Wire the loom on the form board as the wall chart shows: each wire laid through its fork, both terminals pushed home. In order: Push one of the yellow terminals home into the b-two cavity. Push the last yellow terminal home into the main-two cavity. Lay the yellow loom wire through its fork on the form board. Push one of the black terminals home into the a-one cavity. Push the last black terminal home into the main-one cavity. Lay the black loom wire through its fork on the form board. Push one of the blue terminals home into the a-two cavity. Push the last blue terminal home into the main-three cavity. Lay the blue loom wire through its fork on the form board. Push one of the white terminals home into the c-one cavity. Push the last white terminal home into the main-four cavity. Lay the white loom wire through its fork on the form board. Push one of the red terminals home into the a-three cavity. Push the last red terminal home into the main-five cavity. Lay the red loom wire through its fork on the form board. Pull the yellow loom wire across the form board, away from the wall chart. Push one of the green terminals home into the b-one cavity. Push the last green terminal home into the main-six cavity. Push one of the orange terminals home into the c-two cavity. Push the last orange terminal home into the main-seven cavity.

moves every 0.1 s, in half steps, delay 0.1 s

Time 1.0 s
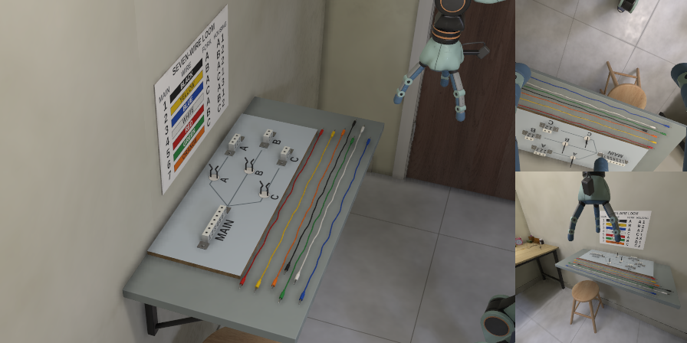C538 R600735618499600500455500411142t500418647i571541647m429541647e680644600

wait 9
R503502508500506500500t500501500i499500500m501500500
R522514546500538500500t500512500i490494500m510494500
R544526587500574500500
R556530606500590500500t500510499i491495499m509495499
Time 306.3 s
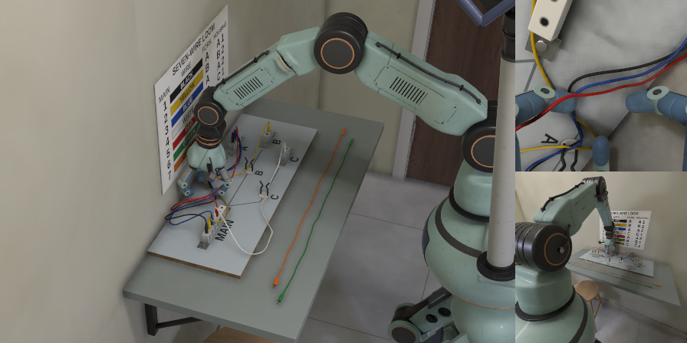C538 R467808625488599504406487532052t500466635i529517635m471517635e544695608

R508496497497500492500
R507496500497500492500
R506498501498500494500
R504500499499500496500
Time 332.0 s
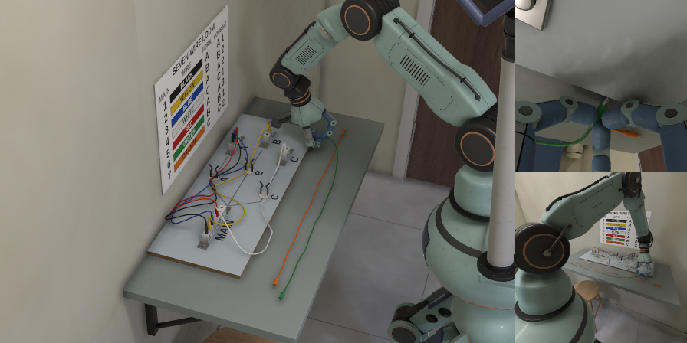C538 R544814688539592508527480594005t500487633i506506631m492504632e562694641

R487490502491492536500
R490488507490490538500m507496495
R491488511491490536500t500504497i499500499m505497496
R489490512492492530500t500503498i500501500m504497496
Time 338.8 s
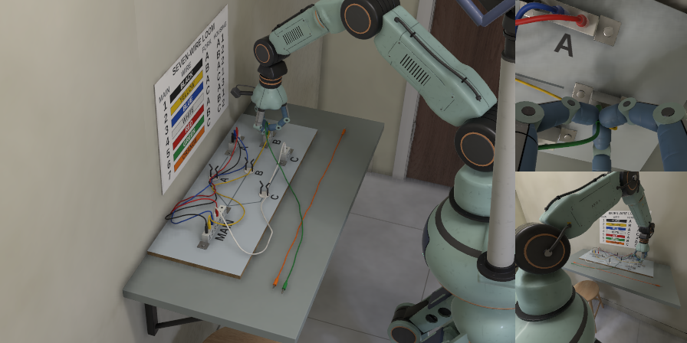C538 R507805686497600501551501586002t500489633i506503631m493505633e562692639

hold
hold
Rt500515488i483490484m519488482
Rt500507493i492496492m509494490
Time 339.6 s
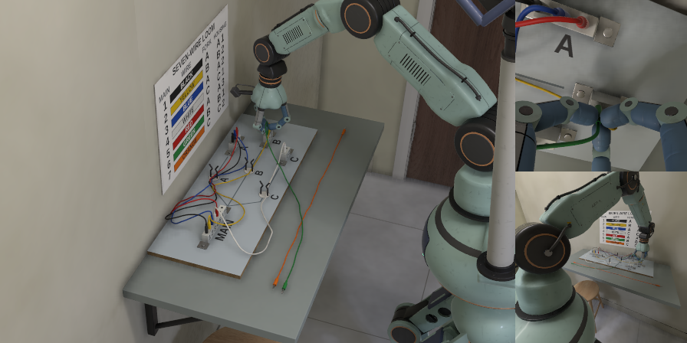C538 R507805687496600502551501586008t500486632i509505631m490506631e562692639

Rm497502500
Ri500500501
R500480493i499500500m501499500
R500442483t500501500
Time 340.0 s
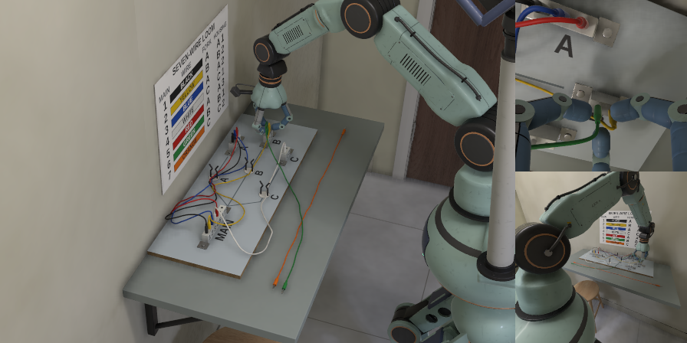C538 R507805687496600502551501586022t500481633i516509633m483510632e562692639

R502420462500494500500
R506428435500486500500
R507452409499474498500
R508476392500458497500
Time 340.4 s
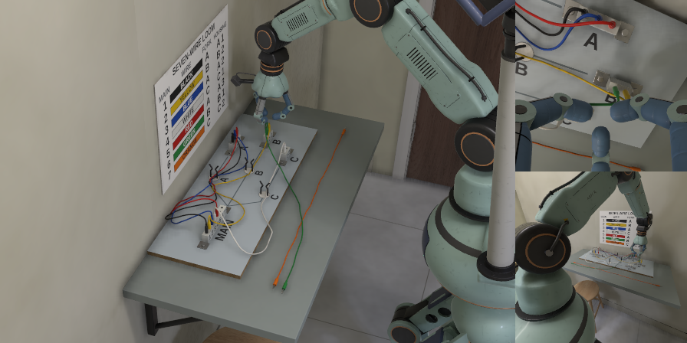C538 R508791678496600502547501588020t500482633i515509633m484509632e566680631

R508492382500448497500
R507498378499446498500
R508500379499444498500
R508500379500444497500
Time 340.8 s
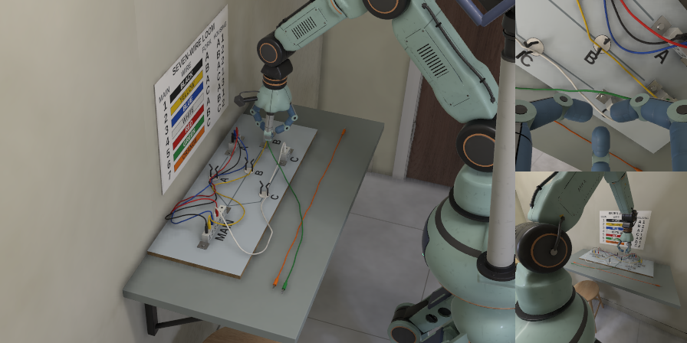C538 R510787653496600501513499599020t500482633i515509633m484509632e569669618

R507500378500444497500
R508500379499444498500
R508500379499444498500
R508500379498446497500
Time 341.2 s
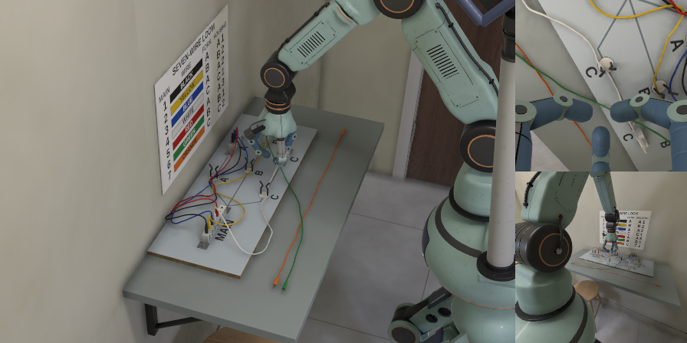C538 R512787626497600501469498595020t500482633i515509633m484509632e571663606

R509500377498444497500
R507500378499444498500
R507500378499444498500
R508502379499446498500
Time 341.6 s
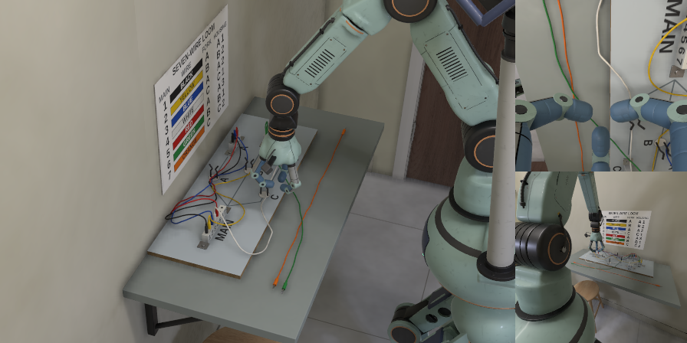C538 R514787599498600501432498574020t500482633i515509633m484509632e573660595

R507502381499446498500
R508504382498446497500
R508518389496454498500
R506540401497464500500
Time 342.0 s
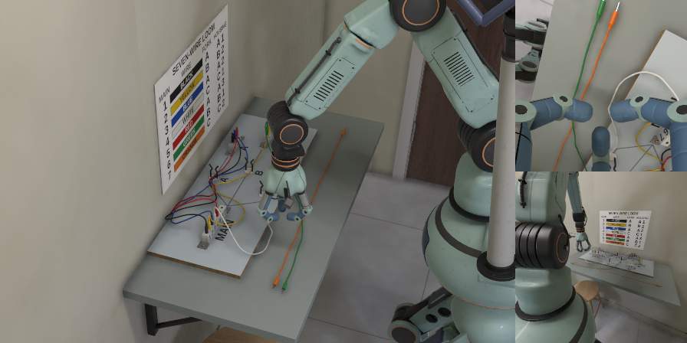C538 R517788572499600501408499540020t500482633i515509633m484509632e572660585

R503566417499478498500
R505590433
R502580454498498501500
R501540480
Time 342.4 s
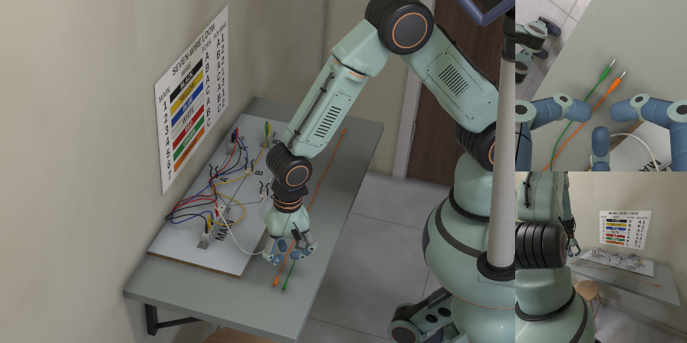C538 R518801553501600501402500522020t500482633i515509633m484509632e563668574

R500508497
hold
hold
hold
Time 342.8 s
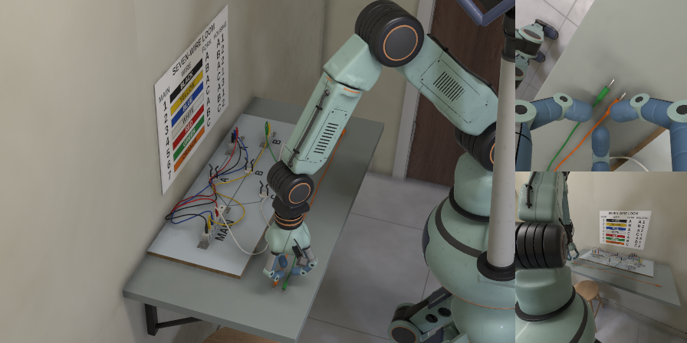C538 R519806551500600500402500521020t500482633i515509633m484509632e561671572

R498526501500508500500
R497548502500514500500
R496546501500510500500
R497534500500506500500
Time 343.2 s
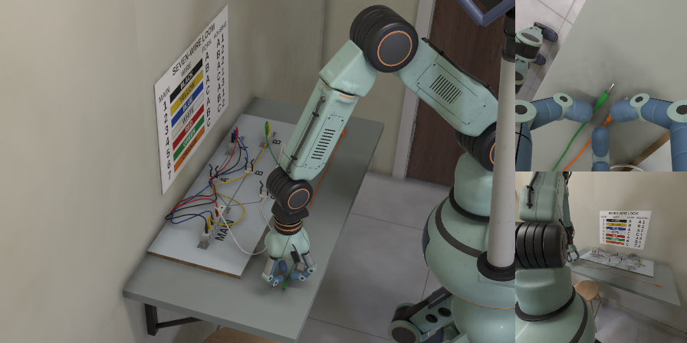C538 R518811551500600500404500527020t500482633i515509633m484509632e557674571

R501524502
R503520500
hold
hold
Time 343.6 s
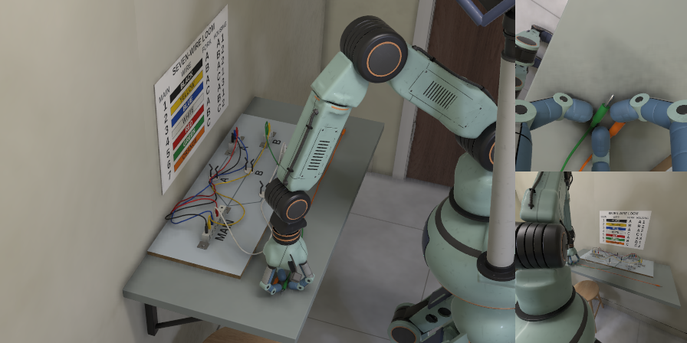C538 R518818551500600500404500529020t500482633i515509632m484509632e554679570

R500502500t500499500
Rt500504500i497497500m504498500
hold
Rt500504500i496497500m504498500
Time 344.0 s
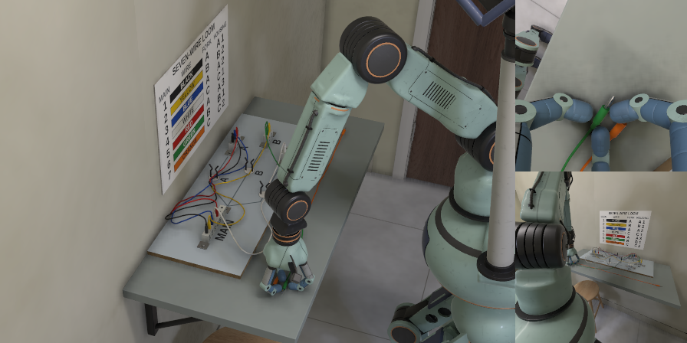C538 R518818551500600500404500529018t500483632i514509632m485508632e554679570

Rt500504500i496498500m504498500
Rt500499501i499499501m504498501
Ri501501500m504498500
Rt500498500m504497500
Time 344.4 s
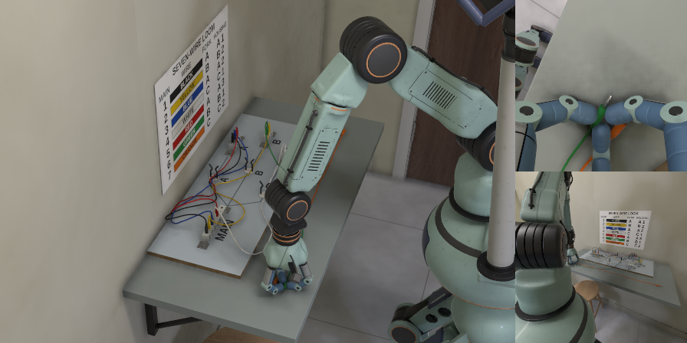C538 R518817551500600500404500529009t500487633i511507632m489506633e554679570

Rm504497500
Rt500501499i499499499m501499499
Rt500504498i496497498m502498497
Rt500506497i493496496m505497495
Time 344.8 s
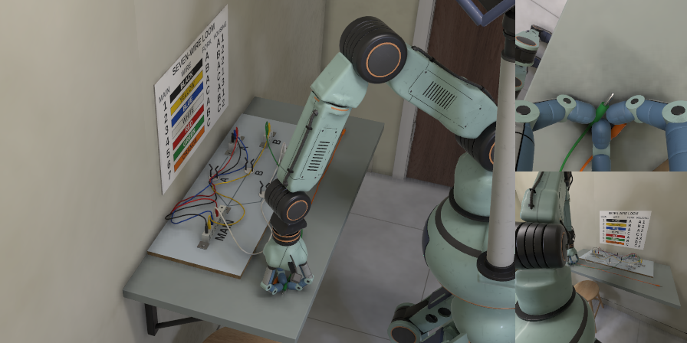C538 R518818551500600500404500529009t500485632i512507632m493504632e554679570

R500502500
R500500500i495496497m505496496
R498486501502506499500t500505498
R495474503502518496500
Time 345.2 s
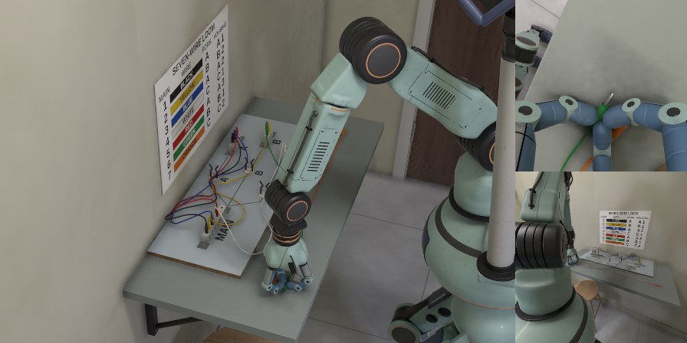C538 R518818551500600500404500529004t500487631i508506631m494505631e554679570

R489476508506538491500m505496496
R482482513510560486500
R477488516512576482500
R477492519513584481500
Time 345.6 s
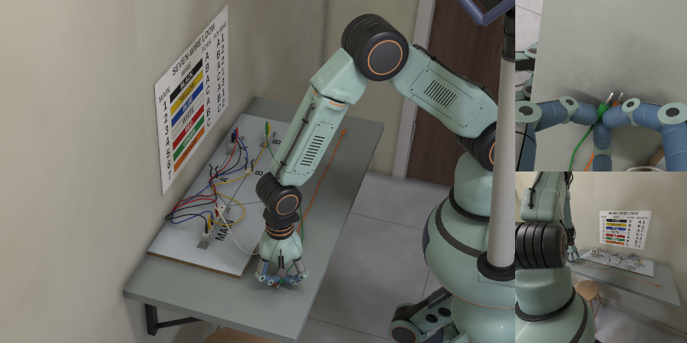C538 R516813553507600503417504555004t500488632i508506631m494505631e554678571

R478494520519584482500
R477494519522584482500
R475496517527582483500
R477496519530580484500
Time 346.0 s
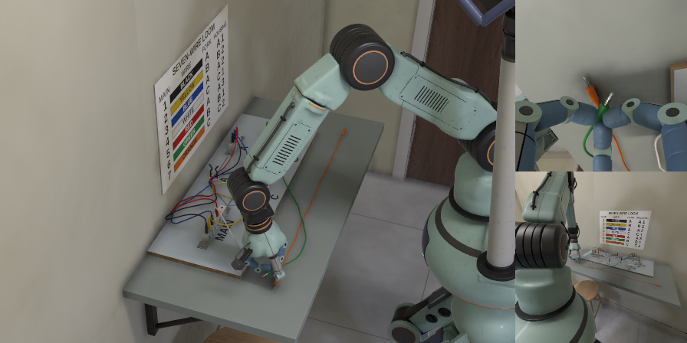C538 R511811557524597506467502594004t500488632i508506631m494505631e549685573

R477500519529572485500
R477504516524560488500
R481514511516538491500
R484522509508518497500
